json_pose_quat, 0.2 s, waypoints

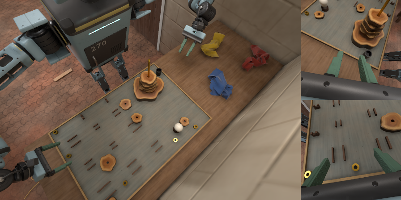R 435 -489 88, -1 71 -71, 100 2 1, 100. L 416 290 203, 19 -68 -70, -96 -27 0, 36. Base. Camera 706 -228 794, -29 29 -91, 64 76 4
{"right": {"position": [0.435, -0.489, 0.088], "rotation": [0.271, -0.645, -0.662, -0.270], "gripper": 0.100}, "left": {"position": [0.416, 0.290, 0.203], "rotation": [0.232, 0.736, -0.557, 0.308], "gripper": 0.036}, "base": [0.000, 0.000, 0.000]}

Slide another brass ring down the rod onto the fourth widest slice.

{"right": {"position": [0.438, -0.514, 0.084], "rotation": [0.269, -0.649, -0.658, -0.270]}, "left": {"position": [0.416, 0.290, 0.204]}}
